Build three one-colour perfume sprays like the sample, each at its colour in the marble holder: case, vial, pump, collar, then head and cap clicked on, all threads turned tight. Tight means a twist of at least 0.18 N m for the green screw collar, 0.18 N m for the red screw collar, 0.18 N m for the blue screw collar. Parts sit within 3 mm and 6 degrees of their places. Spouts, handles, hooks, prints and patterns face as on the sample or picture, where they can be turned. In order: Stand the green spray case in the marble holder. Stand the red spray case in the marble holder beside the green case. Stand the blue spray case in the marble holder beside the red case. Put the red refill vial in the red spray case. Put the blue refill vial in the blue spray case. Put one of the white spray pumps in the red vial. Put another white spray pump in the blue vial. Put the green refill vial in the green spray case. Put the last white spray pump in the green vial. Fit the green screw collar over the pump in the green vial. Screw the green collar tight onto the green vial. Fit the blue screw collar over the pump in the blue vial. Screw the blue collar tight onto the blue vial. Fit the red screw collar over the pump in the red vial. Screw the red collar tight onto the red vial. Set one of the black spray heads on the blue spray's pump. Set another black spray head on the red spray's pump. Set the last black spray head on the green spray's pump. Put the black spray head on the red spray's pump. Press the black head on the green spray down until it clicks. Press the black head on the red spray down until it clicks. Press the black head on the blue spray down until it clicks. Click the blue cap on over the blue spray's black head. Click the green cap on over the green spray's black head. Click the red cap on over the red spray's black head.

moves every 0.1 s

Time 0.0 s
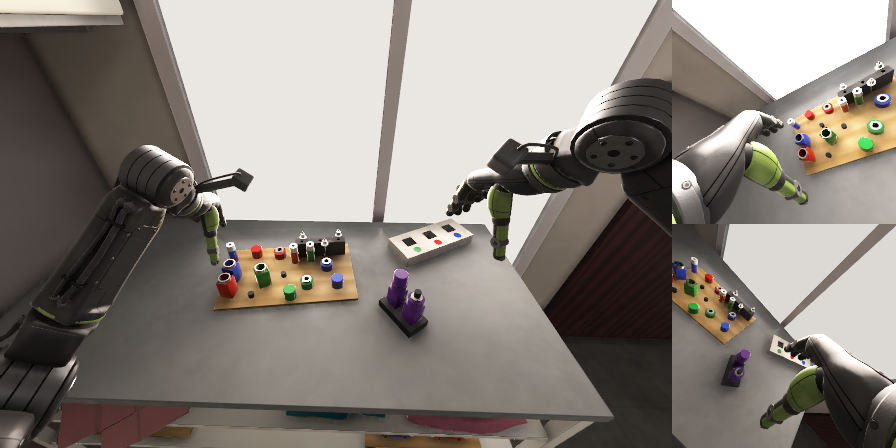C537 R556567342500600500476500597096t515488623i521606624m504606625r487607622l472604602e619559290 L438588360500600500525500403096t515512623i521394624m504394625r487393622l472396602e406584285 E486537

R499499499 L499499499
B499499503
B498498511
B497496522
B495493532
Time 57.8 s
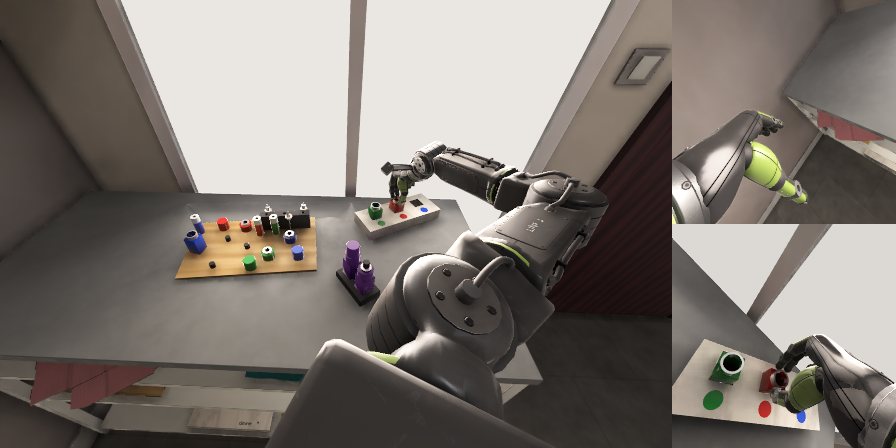C541 R547622428500600504481496598031t515522624i524566625m507571625r490542559l479541554e581562332 L362585271500600500589500455096t515512623i521394624m504394625r487393622l472396602e396582199 E437541

R494480497500499500500t500496500i500510500m500505500r500498503l500498503
R476480492500498500500t500498500i500506500r500499505
R458486488500496500500r500500504l501499503
R445493485500495500500
R440498483499495500500r500500502l501500502
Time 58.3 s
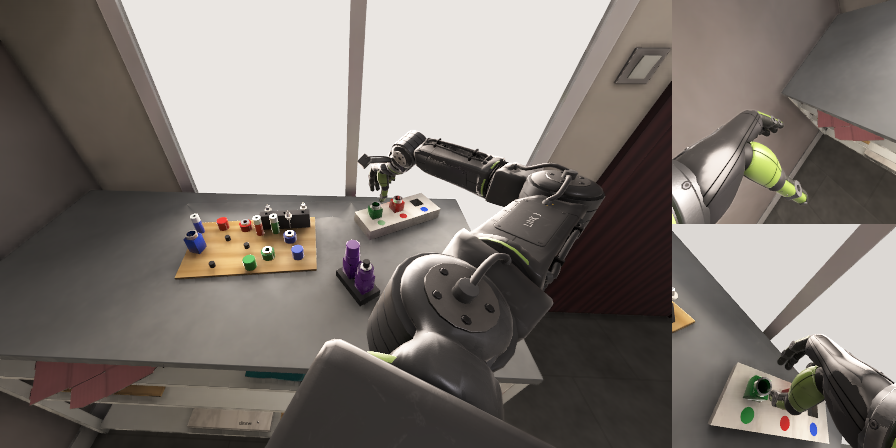C541 R527615422500600504475496597040t515519624i524574625m507574625r490541565l479539558e579560334 L362585271500600500589500455096t515512623i521394624m504394625r487393622l472396602e396582199 E437541

R438500483499495500500l500500502e483497519
R439499483499495500500e479500521
R440498483499495500500
R440499483500495500500
R441500483500495500500
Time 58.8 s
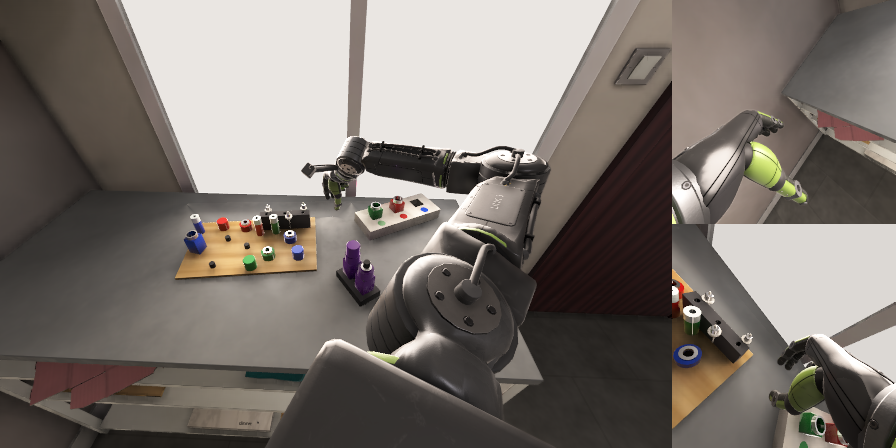C541 R493616414500600503466497594040t515519624i524574625m507574625r490540566l479539559e568558346 L362585271500600500589500455096t515512623i521394624m504394625r487393622l472396602e397582199 E437541

R440499483499495500500
R440499483499495500500
R440499483500495500500
R441499483500495500500
R440499483499495501500
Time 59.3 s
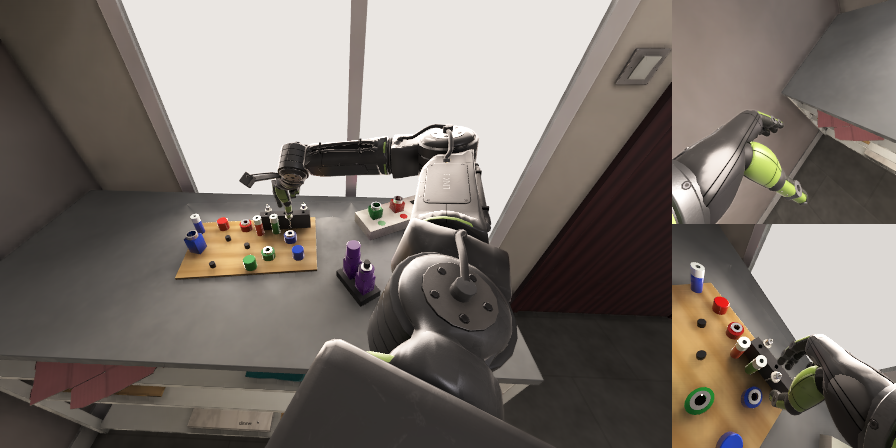C541 R463616405501600502458498591040t515519624i524574625m507574625r490540566l479539559e545553358 L362585271500600500589500455096t515512623i521394624m504394625r487393622l472396602e397582199 E437541

R441499483499495501500
R440499483500495500500e446492509
R440499483500495500500
R440498484500495501500
R440499483500495500500
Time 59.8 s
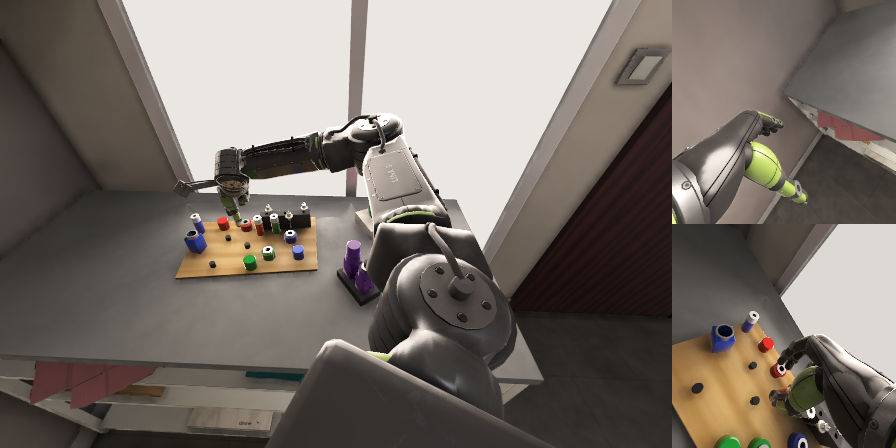C541 R429616397500600501450499587040t515519624i524574625m507574625r490540566l479539559e516550362 L362585271500600500589500455096t515512623i521394624m504394625r487393622l472396602e397582199 E437541

R441499484500495500500
R445499485500496500500e447499488
R451500486500496501500
R466502490500497501500
R482505494
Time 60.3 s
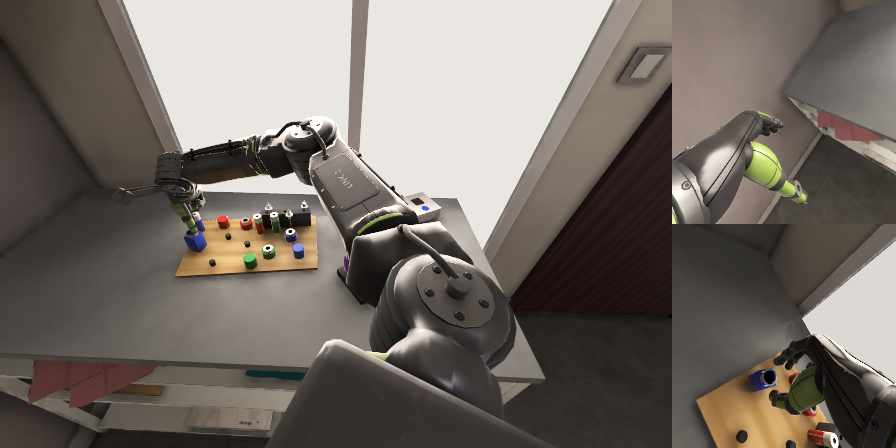C541 R401616389500600500443501582040t515519624i524574625m507574625r490540566l479539559e491550357 L363584271500600500589500455096t515512623i521394624m504394625r487393622l472396602e397581199 E437541

R493504497
hold
R501499499
hold
hold
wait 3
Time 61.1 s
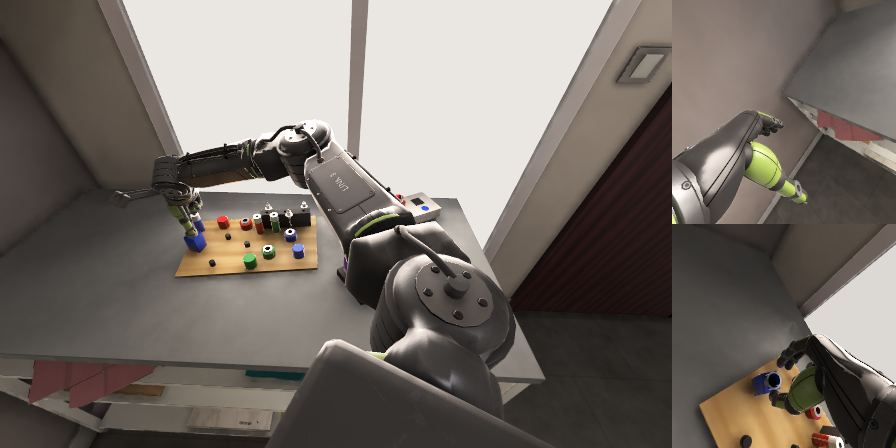C541 R400617389500600500443500582040t515519624i524574625m507574625r490540566l479539559e488551356 L363584271500600500589500455096t515512623i521394624m504394625r487393622l472396602e397581199 E437541

R501505498
R500511497500499500500
R500512497
R500509498
R501505499
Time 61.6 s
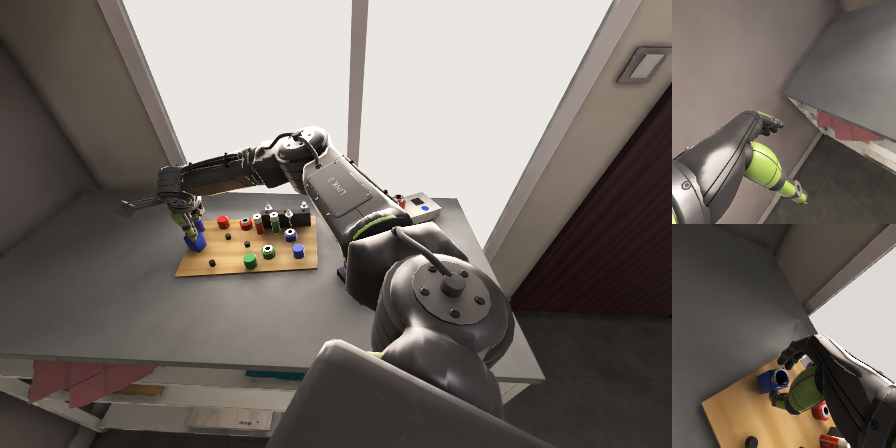C541 R400623388500600499442500582040t515519624i524574625m507574625r490540566l479539559e488553355 L363584271500600500589500455096t515512623i521394624m504394625r487393622l472396602e397581199 E437541

R501500499
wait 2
Rt500505500i500495500m500495500
hold
Ri500495500m500495500
Rt500504500i500495500m500495500
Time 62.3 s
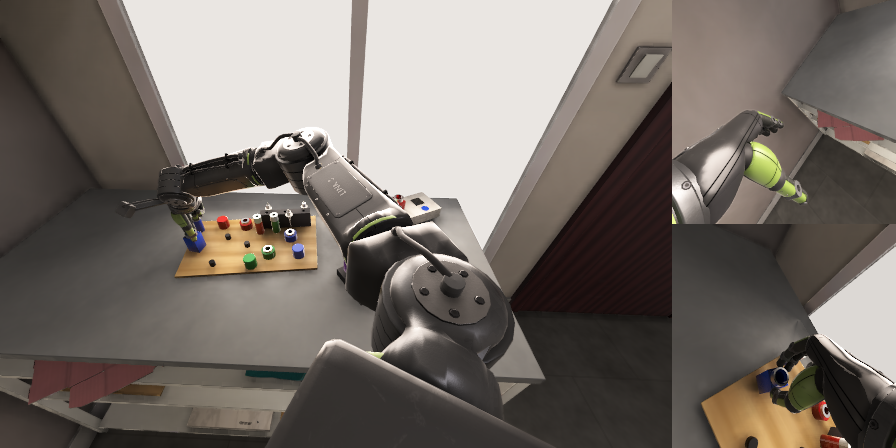C541 R400623388500600500442500582033t515522624i524570625m507571625r490540566l479539559e488554355 L363584271500600500589500455096t515512623i521394624m504394625r487393622l472396602e397581199 E437541

Rt500504500i500495500m499500500
Rt500504500i500494500m500501500
Rt500504500i499494500
Rt500505500i499498500
Rt501503499i499497499m500498499
Rt501506498i499496498m500496499r500500498l500501498
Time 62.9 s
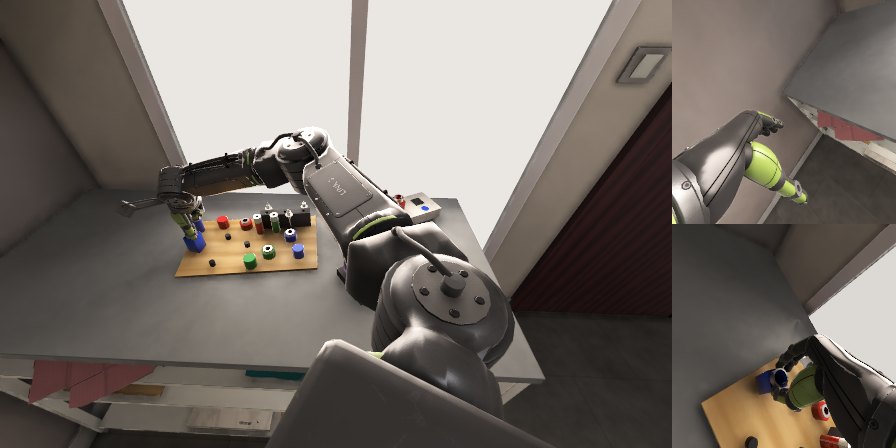C541 R400623388500600500442500582026t515526624i524566626m506570625r490540566l479539559e488554356 L363584271500600500589500455096t515512623i521394624m504394625r487393622l472396602e397581199 E437541

Rr500500497l501500497
Rt501506499i500494499
Rt501505500i500496500m500498500r500500497l500500498
Rl500501498
Rt501506499i499496499r499501498
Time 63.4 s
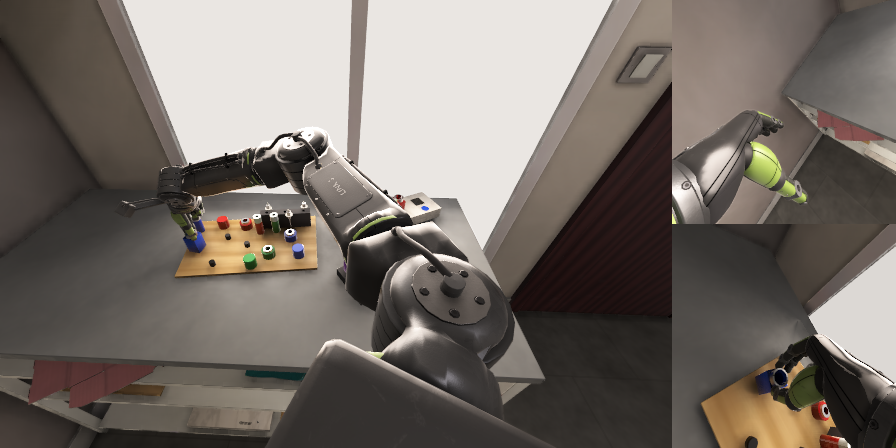C541 R400623388500600500442500582026t515526625i524565626m506569625r491540562l479540555e488554355 L363584271500600500589500455096t515512623i521394624m504394625r487393622l472396602e397581199 E437541

R501494499i499495498m500497499r499501498l500501498
R500484499
R502469499t501505499i499496499m500498499
R505454500501501500500m500499500
R517451504501503500500l501500501e518478505
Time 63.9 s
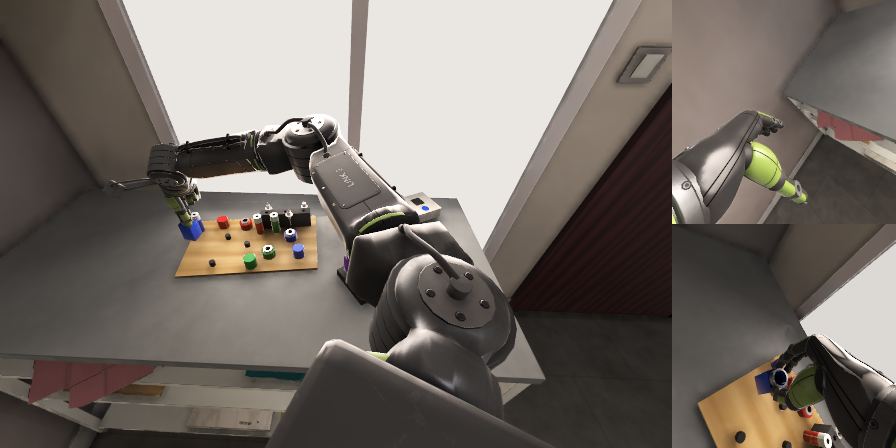C541 R402608389500600500443500582026t515526625i524565626m506568625r490541560l478541554e491549356 L363584271500600500589500455096t515512623i521394624m504394625r487393622l472396602e397581199 E437541

R536460508500506500500t501506499e532480509
R551476512499508500500t501507499i499495499e543489511
R557489515500509500500m500498499l500500499e549497509
R560497516500509500500r500501499
R560499515499509499500
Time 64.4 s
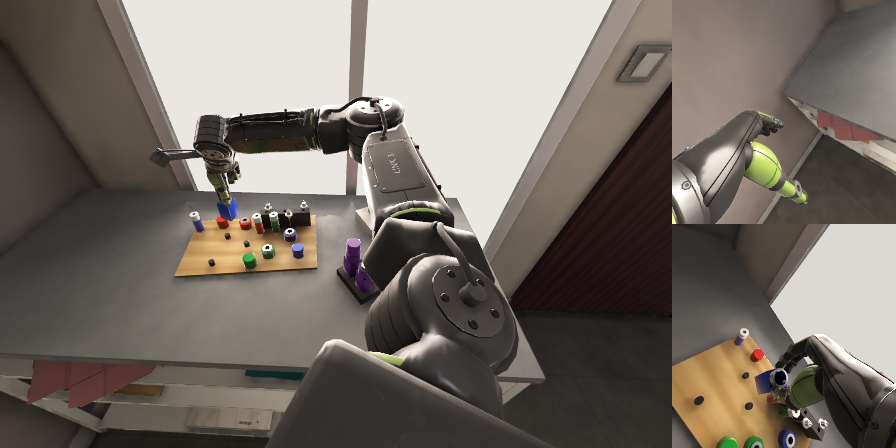C541 R430599397499600500457500590025t515526625i524565626m506568625r490542560l478541554e515543361 L363583271500600500589500455096t515512623i521394624m504394625r487393622l472396602e397581199 E437541

R560499515500509499500
R560499515500509500500
R559498515500510500500t501505499i499496499m500499500
R559499515500510499500l501500501
R559499515500509499500t501506499
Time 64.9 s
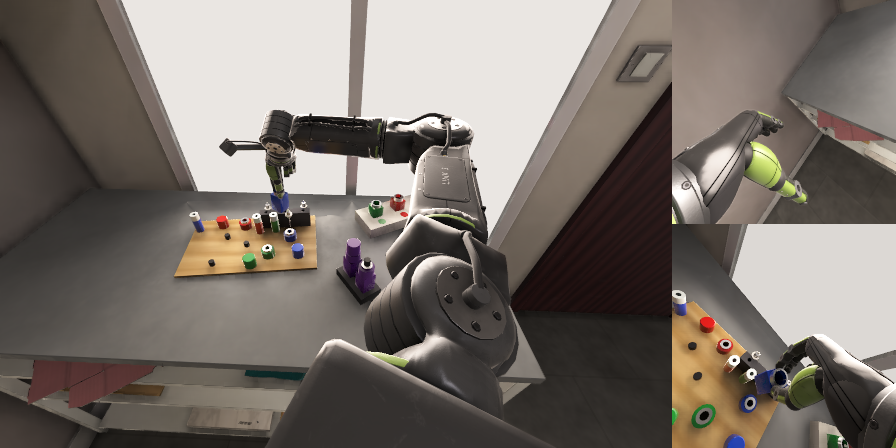C541 R463600406500600500474500597025t515526625i524565626m506568625r490542559l479541554e541550359 L362583271500600500589500455096t515512623i521394624m504394625r487393622l472396602e397581199 E437541

R559499516500509500500t501507498m500498499
R559498516500509500500l500500499
R560499515500509500500
R559499515500509500500i499495499
R560499516500510499500e526515482
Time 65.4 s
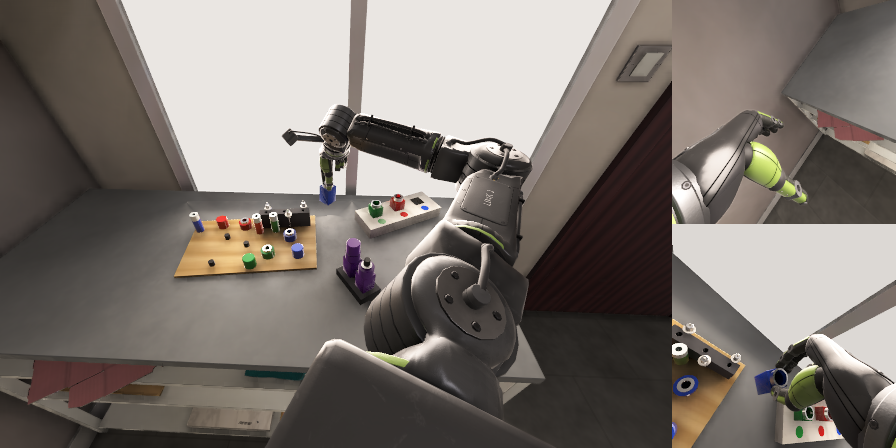C541 R496600416500600500492500600025t515526624i524565626m506568625r490542559l478541553e562557350 L362583271500600500589500455096t515512623i521394624m504394625r487393622l472396602e396581199 E437541

R560498516500510499500
R559499515500509500500
R561499516500510500500
R560498516501510499500t500506499m500499500
R560498516501509499500t500507499e511509488
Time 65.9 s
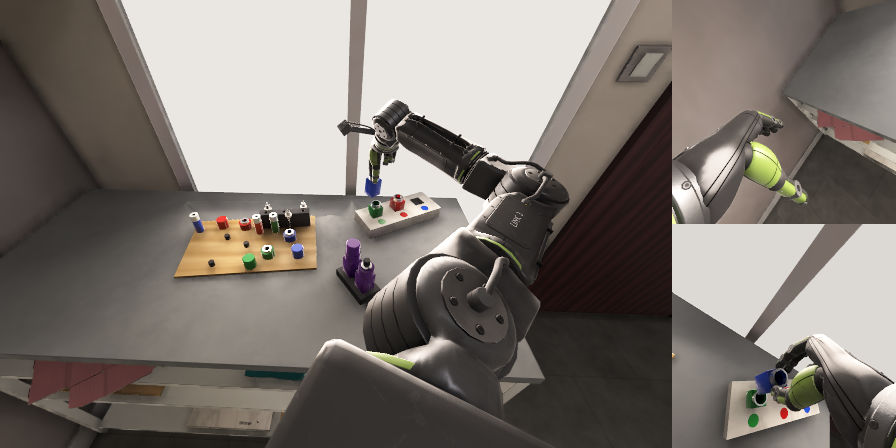C541 R530601425500600499510501599025t514526624i524565626m506568625r490542559l478541553e573563341 L362583271500600500589500455096t515512623i521394624m504394625r487393622l472396602e396581199 E437541

R559498516500509500500
R559500516500510500500m500498499
R560501516501510499500
R554508514501508499500
R543521510500506500500
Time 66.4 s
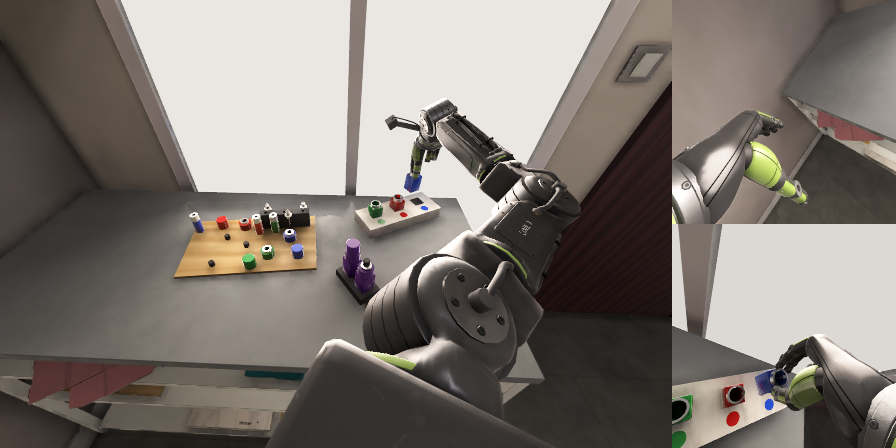C541 R558603433499600499525501597025t514526625i524565626m506568625r490542559l478541553e576565337 L362584271500600500589500455096t515512623i521394624m504394625r487393622l472396602e396581199 E437541

R528527506500505500500e498507501
R512523502
R502514500
Rt502506499m500499500
Rt502505499l500500501
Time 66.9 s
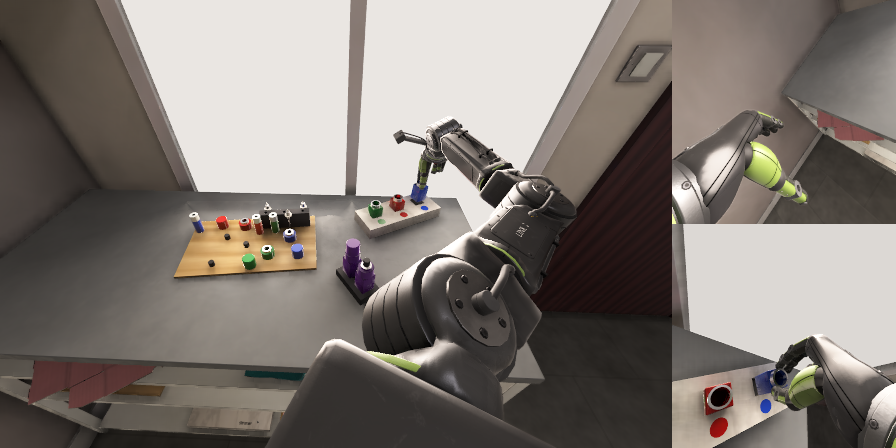C541 R566614435499600499530501596025t514526625i524565626m506568625r490542559l478541553e576567337 L362583271500600500589500455096t515512623i521394624m504394625r487393622l472396602e396581199 E437541

R500498499r500499501
hold
hold
hold
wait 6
R499500498500500498500
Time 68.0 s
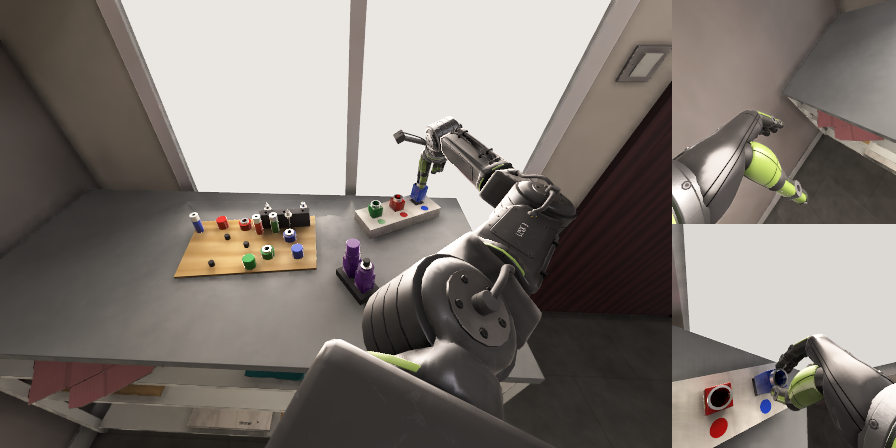C541 R566614435499600499530501596025t515526625i524565626m506568625r490541560l478541554e575567337 L362583271500600500589500455096t515512623i521394624m504394625r487393622l472396602e396581199 E437541

R499501498500500497500
R499503498500500498500
R499505498500500498500
R500506498
R500505499
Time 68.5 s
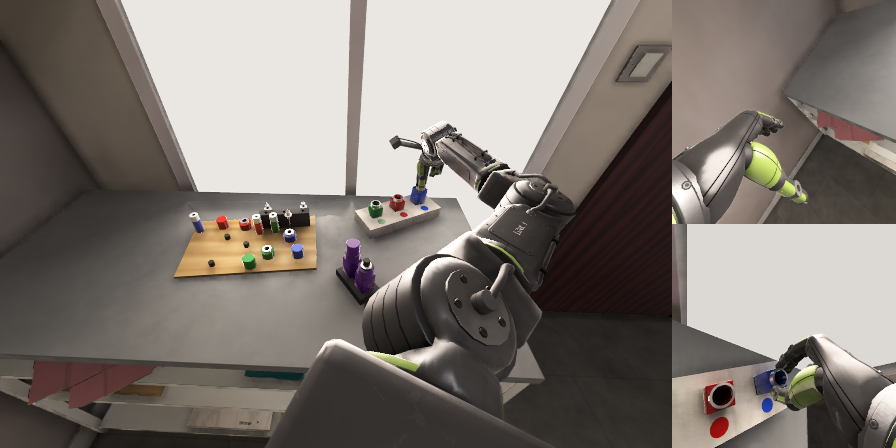C541 R565617435504600499530500596025t515526625i524565626m506568625r490541560l478541554e575567337 L362583271500600500589500455096t515512623i521394624m504394625r487393622l472396602e396581199 E437541

R500503499
hold
hold
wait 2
Rt500505499
hold
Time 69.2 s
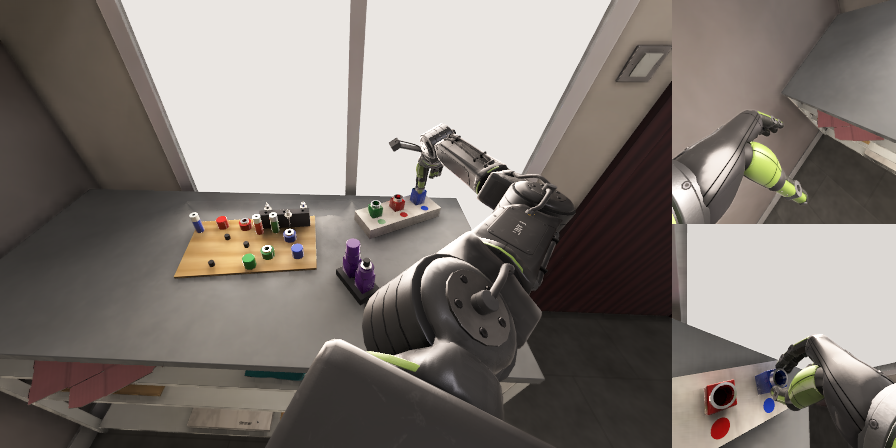C541 R565618435504600499530500596025t515526625i524565626m506568625r490541560l478541554e575567337 L362583271500600500589500455096t515512623i521394624m504394625r487393622l472396602e396581199 E437541

hold
R500502498
R500506498
R500507499
R500505499
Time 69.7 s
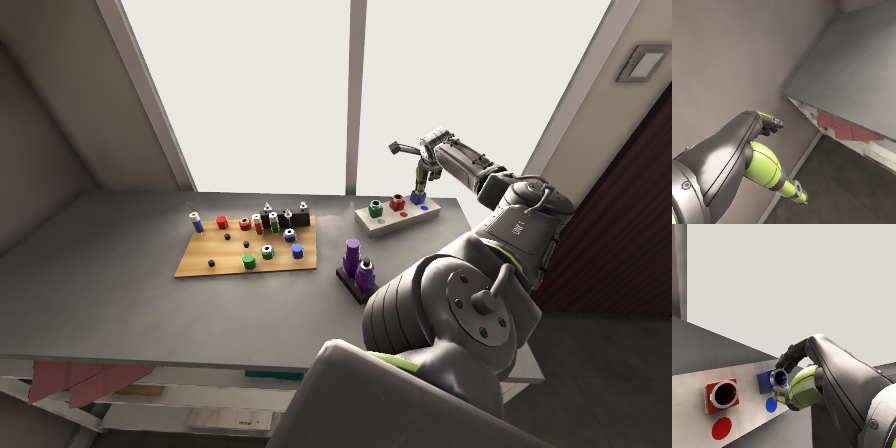C541 R565620435504600499530500596025t514526625i524565626m506568625r490541560l478541554e575568337 L362583271500600500589500455096t515512623i521394624m504394625r487393622l472396602e396581199 E437541

R500502499
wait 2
Rt501504499i500497499
Rt500501500i500499500
R500498499500499500500t500499500i500501500m500501500
R500497498t500497500i500503500m500504500
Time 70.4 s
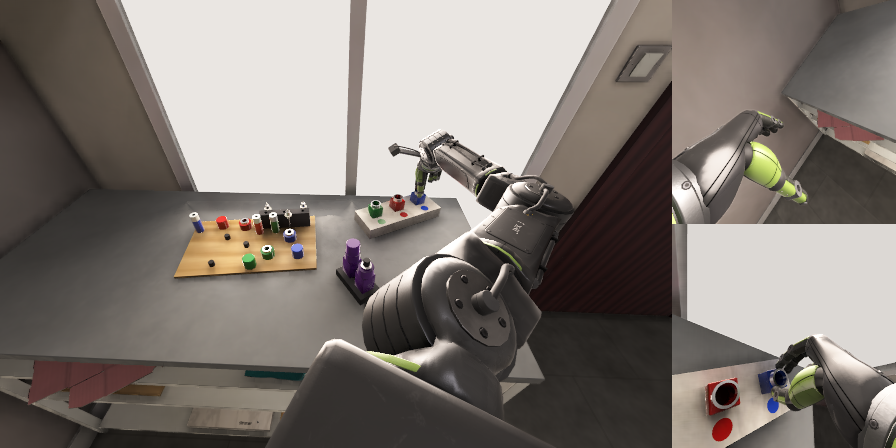C541 R565621435504600499529500596026t514525625i524565626m506568625r490541560l478541554e575568337 L362583271500600500589500455096t515512623i521394624m504394625r487393622l472396602e396581199 E437541

R499489498500499500500t500495500i500505500m500506500
R495481497500498500500t501493500i500510499m500506500r500500502l500500502
R479481494500494500500t501496500i500508500m500503500
R463486489500490500500i500504500
R450492487500486501500r500500502l500500502e499502501
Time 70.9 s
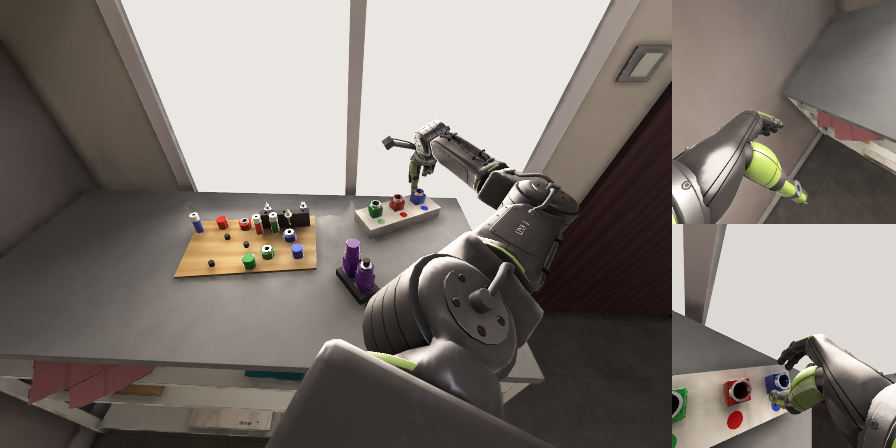C541 R556614433504600499520500598040t515519625i524575626m506574625r490541562l478541556e576567337 L362583271500600500589500455096t515512623i521394624m504394625r487393622l472396602e396581199 E437541

R444497485499484501500r500500502e497503502
R442499485499484501500r500500502
R443500485500484501500r500500502l501500501
R443500484500484501500
R442499484499484501500
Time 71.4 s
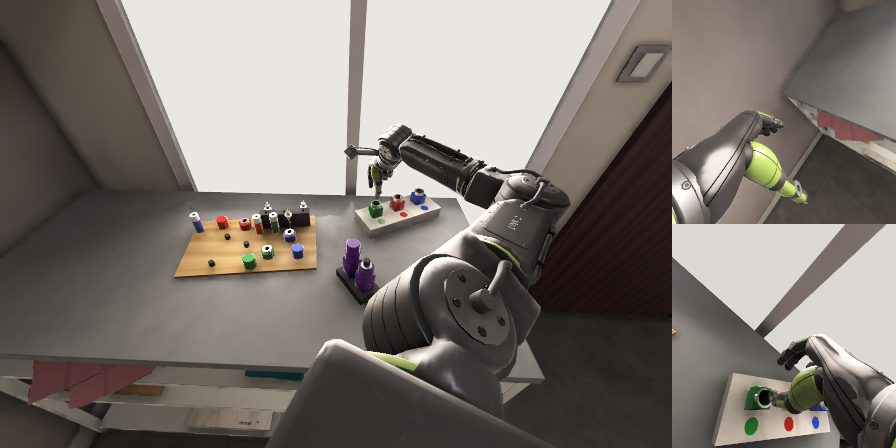C541 R525614425503600500490500599040t515519625i524574626m506574625r490541565l478540558e573565340 L362583271500600500589500455096t515512623i521394624m504394625r487393622l472396602e396581199 E437541

R443499485499484501500r500499501l500499501e485495514
R444499485500484501500
R443498484500484501500
R443500484500484501500
R443499485500484501500l501500501
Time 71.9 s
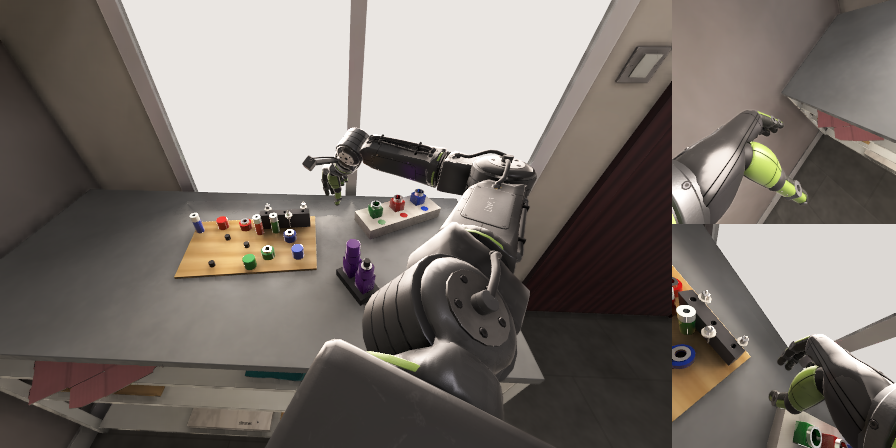C541 R493615418502600500460501592040t515519625i524574626m506574625r490540566l478539559e563560349 L362584271500600500589500455096t515512623i521394624m504394625r487393622l472396602e396581199 E437541

R444499485499484501500
R444499485499485501500
R445499485500485501500
R444498485500484501500
R444499485500484501500
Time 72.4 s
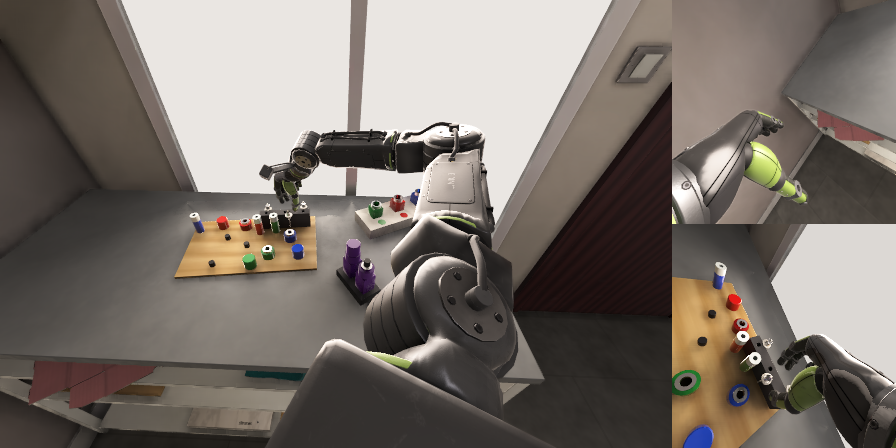C541 R465615411501600500437501578040t515519625i524574626m506574625r490540566l479539560e545552358 L362584271500600500589500455096t515512623i521394624m504394625r487393622l472396602e397581199 E437541

R449499486500486501500
R457500488500488501500
R471503492500491501500
R484506494500495501500
R494504497
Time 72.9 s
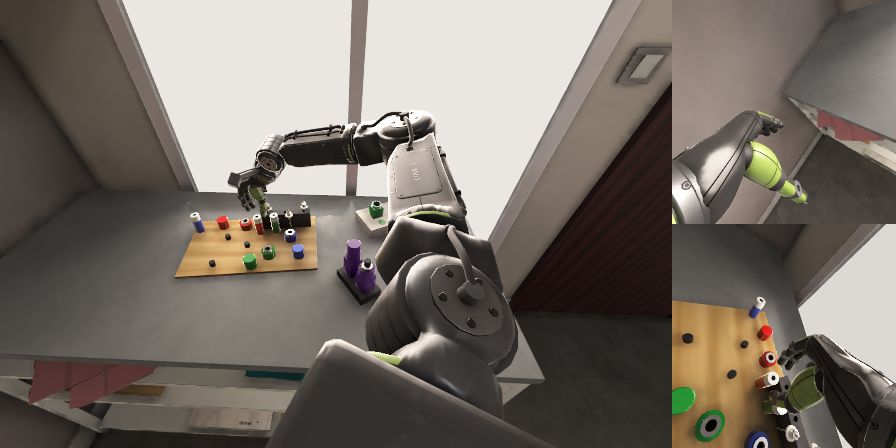C541 R441617405500600499421501561040t515519625i524574626m506574625r490540566l479539560e529549362 L362584271500600500589500455096t515512623i521394624m504394625r487393622l472396602e397581199 E437541

hold
hold
hold
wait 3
Rt500504499i500496499m500499499
Rt500507499i500495499m500497499r500501498l500500498
